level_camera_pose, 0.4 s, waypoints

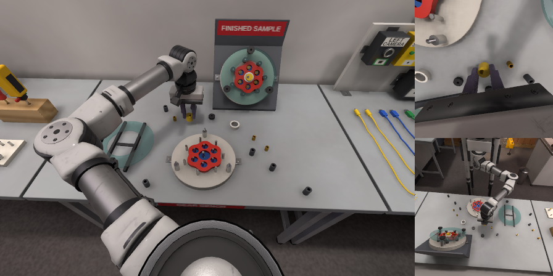R -70 500 529, 1 100 0, -100 1 7, 25. Base. Head 3 50. Camera 549, 0 77 64, 100 0 0
R483625382501600500400501507025 B500500500 E500500

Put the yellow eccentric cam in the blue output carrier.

R484616379501600500413501451000
